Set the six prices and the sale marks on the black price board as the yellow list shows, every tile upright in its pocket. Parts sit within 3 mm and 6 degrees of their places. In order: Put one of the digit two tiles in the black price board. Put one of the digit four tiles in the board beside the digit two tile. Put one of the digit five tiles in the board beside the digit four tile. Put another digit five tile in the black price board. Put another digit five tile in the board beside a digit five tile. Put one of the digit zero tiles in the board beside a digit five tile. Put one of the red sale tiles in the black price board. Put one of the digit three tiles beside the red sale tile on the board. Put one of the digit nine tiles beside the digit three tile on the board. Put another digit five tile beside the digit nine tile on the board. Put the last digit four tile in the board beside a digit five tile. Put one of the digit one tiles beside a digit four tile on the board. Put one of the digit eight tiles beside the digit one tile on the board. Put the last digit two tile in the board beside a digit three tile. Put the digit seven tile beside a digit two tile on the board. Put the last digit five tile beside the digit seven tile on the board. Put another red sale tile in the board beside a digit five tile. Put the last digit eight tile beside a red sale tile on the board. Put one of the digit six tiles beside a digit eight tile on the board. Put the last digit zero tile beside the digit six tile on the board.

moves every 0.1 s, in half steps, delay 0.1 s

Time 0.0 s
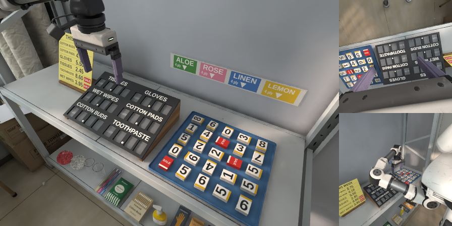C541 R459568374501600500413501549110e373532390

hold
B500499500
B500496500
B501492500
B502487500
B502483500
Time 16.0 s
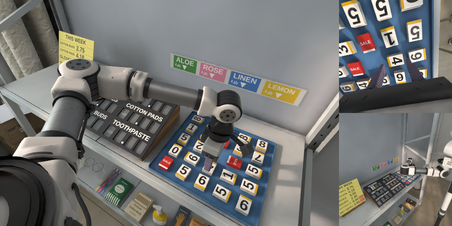C541 R542631345500600500448500414054e453561353

hold
hold
hold
R498512500
R498524500500498500500
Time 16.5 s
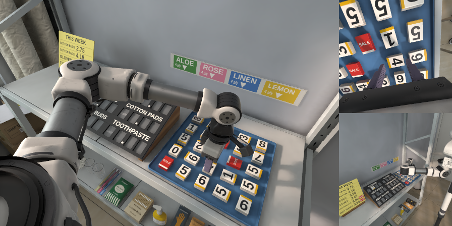C541 R542632345500600500449500414054e453561353

R498526500
R500522500500500500486
R500514500
hold
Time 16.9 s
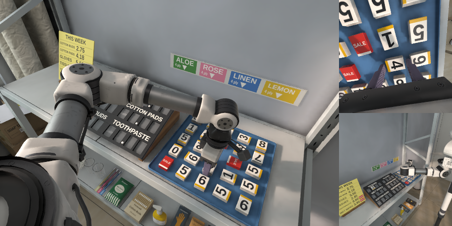C541 R542636345500600500449500414054e453563353

hold
R500500500
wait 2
R500500500500500500493
hold
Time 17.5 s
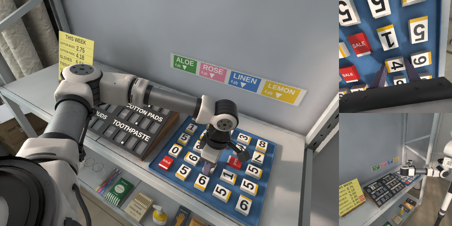C541 R542636345500600500449500414045e453563353

R500500500500500500504
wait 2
R500484500
R496466504500496500500
R481444516500480498500
R461430533502464498500
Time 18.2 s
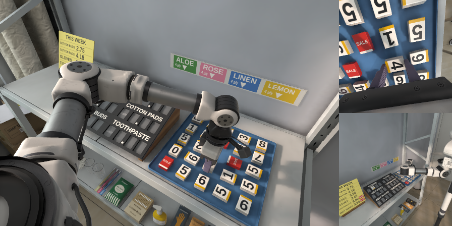C541 R540630347501600500454501411045e451560352

R442434547502448496500e431472480
R429448556502436496500e420478473
R422460564502428494500e420486469
R420468566502426494500e423486465
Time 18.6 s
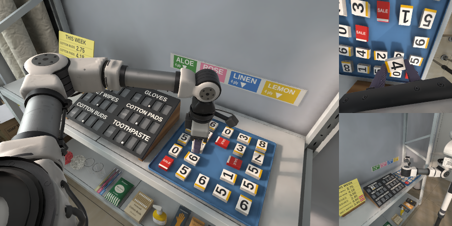C541 R526618358503600503498503400045e435555347

R420472566503426492500e429490464
R420478566501426492500e435490462
R420480566501426492500e441494463
R420482566501426492500
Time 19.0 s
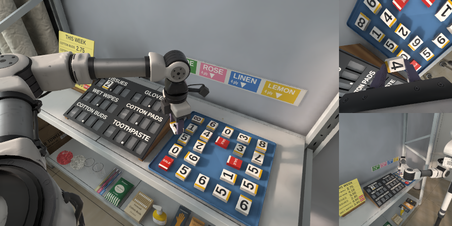C541 R509612373507600506551502414045e420553339

R420484566501426490500
R420486568499426490500
R420486568497426490500
R420488566497426488500
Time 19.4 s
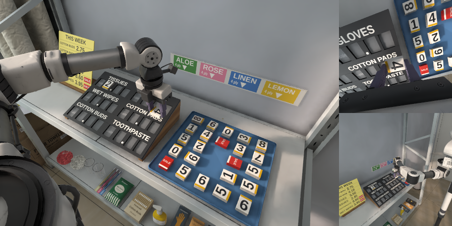C541 R492609387510599509588495454045e411553332

R420488566499426488500
R420490568497426488500
R420492570495426488500
R420494568495428486500
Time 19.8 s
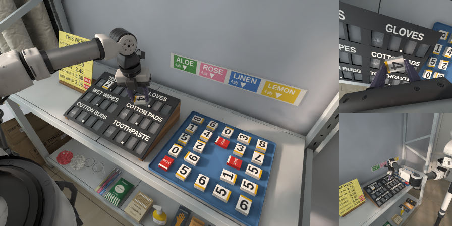C541 R474607401514598513599485507045e406553328

R422496568495428486500
R422496568495428486500
R422500568493428485500
R424504568493428483500
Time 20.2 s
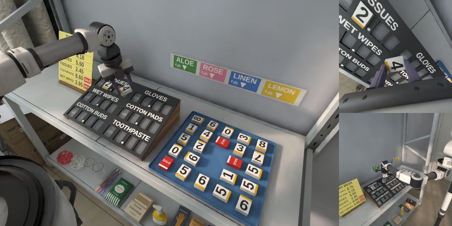C541 R457606416517597516579477557045e405555327

R437512561495438486500
R452520550495452490500
R473526534497470494500
R492526519500486498500
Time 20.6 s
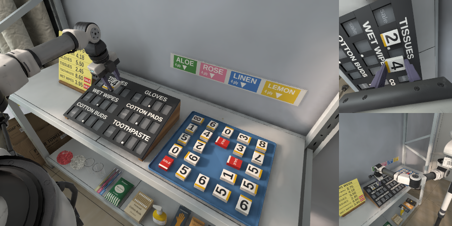C541 R447611427520596519549474583045e408558330

R499516506
R500506500500500500500
hold
hold
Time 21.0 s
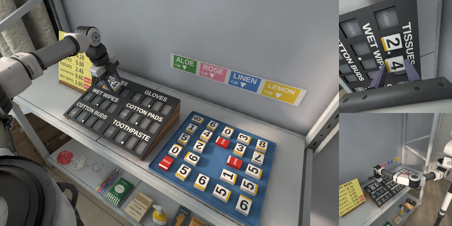C541 R447613427519596519549474583045e408559331

R502506504498502498500
R503514506
R503516506
R503512506
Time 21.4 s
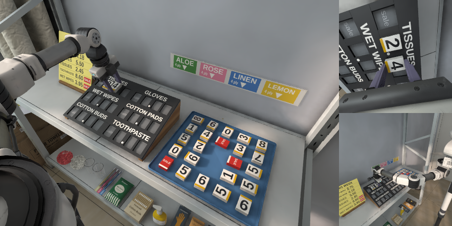C541 R447615428521596518549474583045e409560332

R501506506
R499506506502498500500
R500508504508498503500
R502510502514496505510
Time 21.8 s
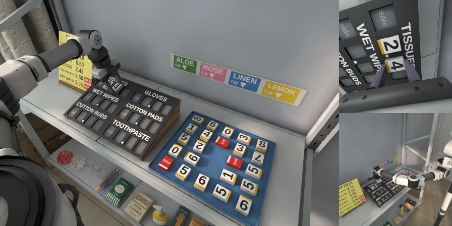C541 R448617430520596520549472583045e409561332

R502506500512496503509
hold
hold
hold
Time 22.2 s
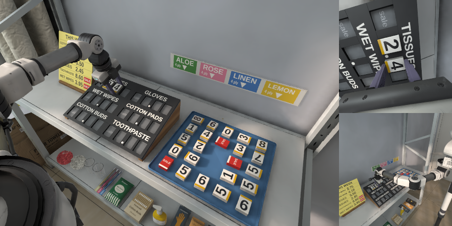C541 R448617430518595526548469582054e407561330

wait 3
R500500500500500502500
hold
hold
R499484494
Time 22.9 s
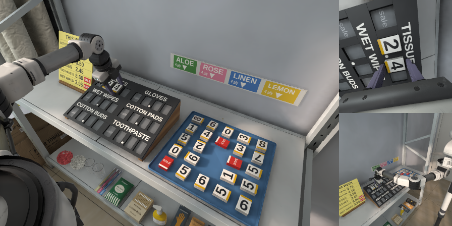C541 R448617430517595526548469582054e407561330

R499468486500502500500e489494489
R514454471500508502500e487482487
R538452455499516506500
R569464438499526510500
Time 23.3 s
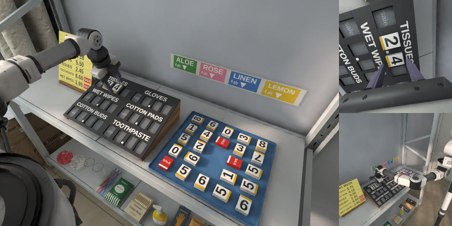C541 R450610425517595525552470580054e405557327

R594478428499534512500
R607494425499536512500
R608502427499538512500
R608508427497538512500
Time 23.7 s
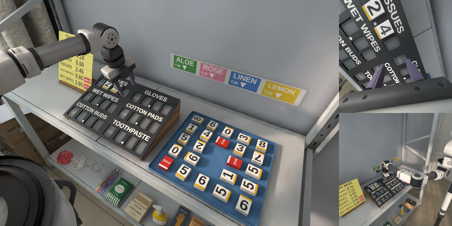C541 R470606410514597522572475565054e406552328

R608512429497538512500
R608514431497538510500
R610516431497538510500
R612516431497536510500
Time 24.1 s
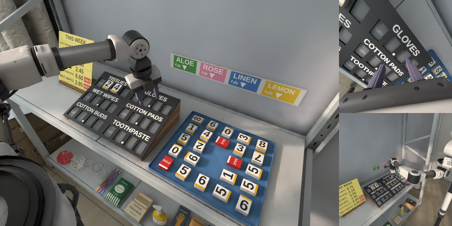C541 R493609395511598517589483543054e414549335

R612518431497538510500e564502546
R610518431497538508500e572508546
R608520433495538508500
R608520433495536508500
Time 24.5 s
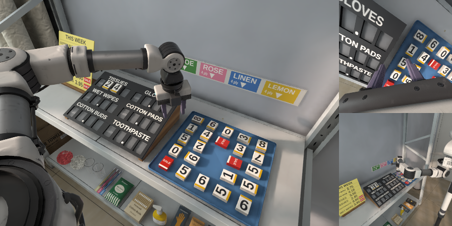C541 R517612380508599512598490516054e430550344

R610522433495536508500
R610524433495538508500
R610524433496538506500
R612524435496538506500
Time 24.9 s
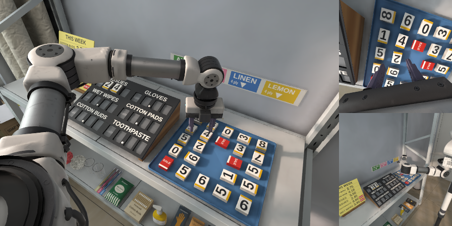C541 R540617365504600507599496489054e452551352

R610526435496538506500
R608530435496536504500
R606530437496536504500
R595530444496532504500
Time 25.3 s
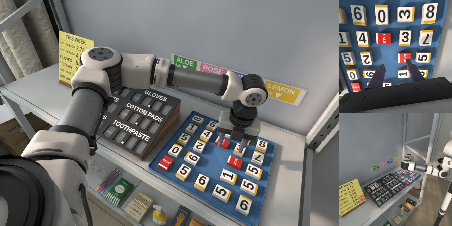C541 R564623351502600503593499462054e477555353

R578532454496526502500
R551528470498518500500
R525524484498510500500
R508514495
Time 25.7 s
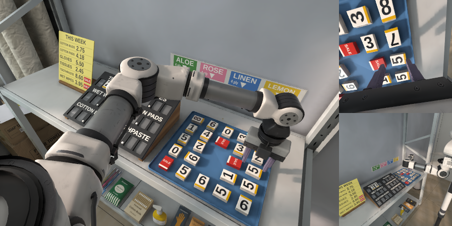C541 R578630342500600500585500447054e490559351

hold
hold
hold
R498512500
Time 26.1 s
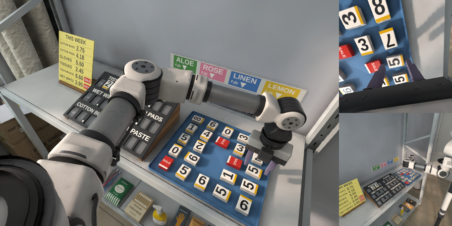C541 R578631342500600500584500446054e490559351

R498524498500498500500
R498526498
R500522498500498500486
R500514500
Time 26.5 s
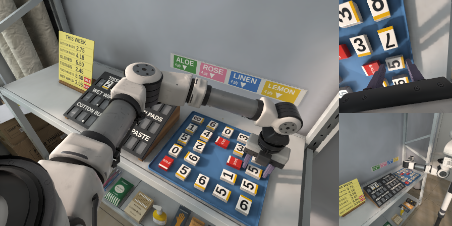C541 R578636342500600500585500447054e490562351

R500506500
hold
hold
hold
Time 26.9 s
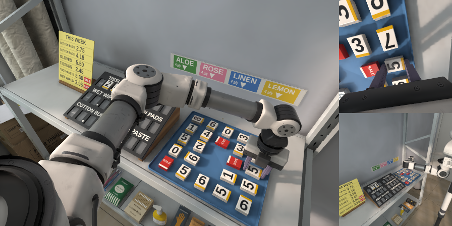C541 R578637342500600500585500447045e490562351

hold
R500500500500500500493
hold
R500500500500500500504
hold
R500490500
R498474502500502500500
R483452511502506500500e480482504
R460434525502514500500e453472508
R434430541504524498500
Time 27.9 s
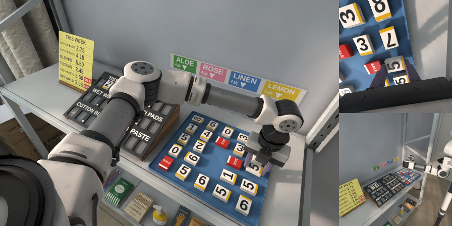C541 R576629343500600501583500445045e485558352

R411440555504532500500
R396454564506536501500
R390464567506538501500
R388470569506540501500
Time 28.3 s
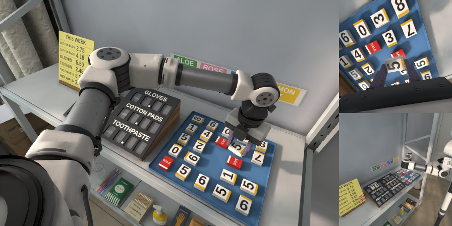C541 R556617355502600505568502426045e463551353

R390474571508540503500
R390478571508540503500
R388480571508540503500
R388482571508540503500
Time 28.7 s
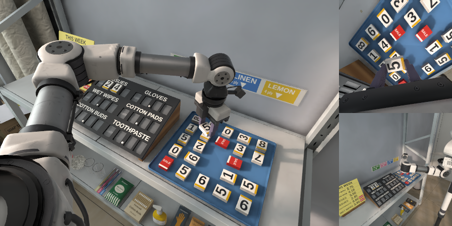C541 R533612371503599510543507410045e440548348

R390484569508540503500
R390486571508540505500e421508461
R388486573510540505500e429506460
R388488571510540505500e433508458
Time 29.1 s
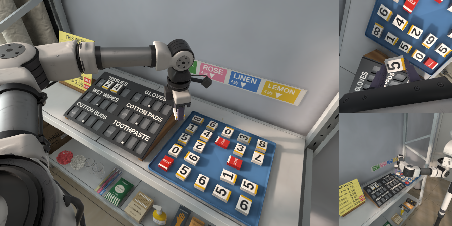C541 R509608386505599515515514402045e422549340

R390490571510540505500e443506461
R390494573507540507500
R387494575509540507500
R387498575509540507500
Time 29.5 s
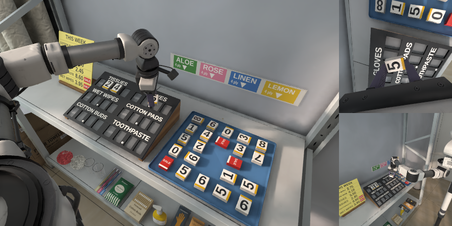C541 R485606402506598519486520403045e411550332

R390500573509540507500
R400508570509536507500
R414516563509532507500
R440524547507522507500
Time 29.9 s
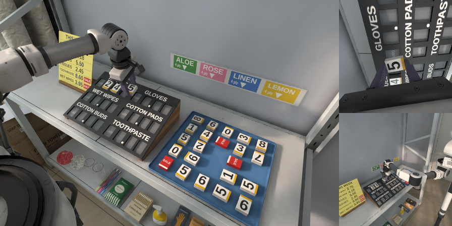C541 R462607417508597524459525412045e407554329

R470526528504512504500
R491520513
R499510506
hold
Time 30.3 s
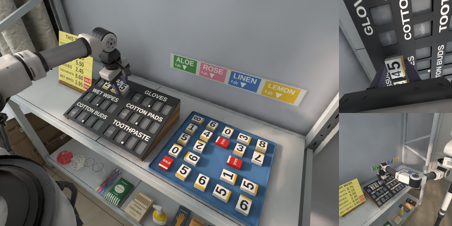C541 R456612423507596526452526416045e407556329

hold
hold
R500508504
R499516508
R499516506502500500500
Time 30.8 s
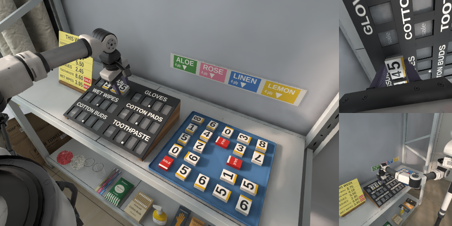C541 R456613423507596526452526416045e407557330

R502512504
R504508504
R508506505500500496500
R504508504501502490500
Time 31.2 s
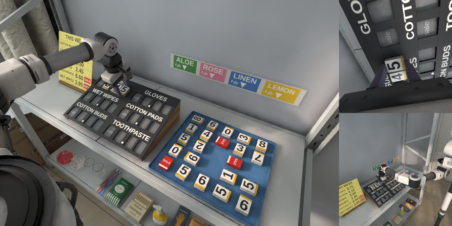C541 R457616424508596527452527417045e408558330

R500508502501504486510
R500506502501502488509
hold
R500502500
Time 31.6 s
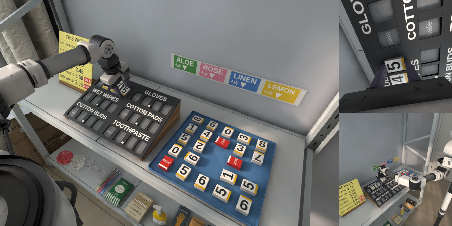C541 R457617425516595527453531418045e406562329

hold
hold
hold
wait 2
R501486494
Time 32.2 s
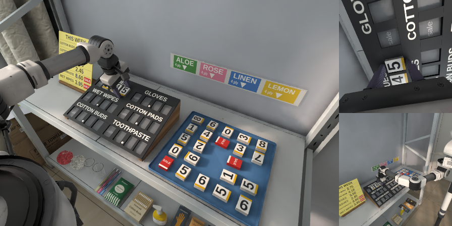C541 R457617425516595527453531418054e406562329

R507470485
R531460464496500502500
R559462445492500505500
R584472429489500507500
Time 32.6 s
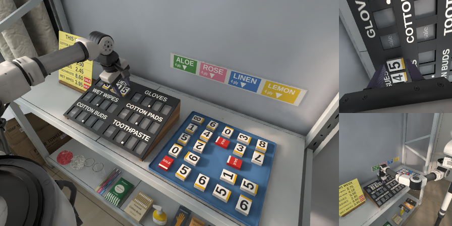C541 R461611419515596525453529417054e406556328

R597480424487500507500
R603488422485498507500
R607496423485498507500e541482534
R607504423487498507500e545490536
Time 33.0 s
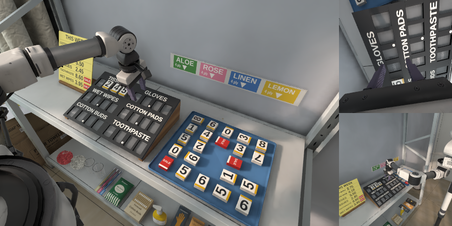C541 R482607403509598517452519414054e412551333

R607508423487498507500
R607516425485500507500
R604526428485500507500
R596544434488498505500
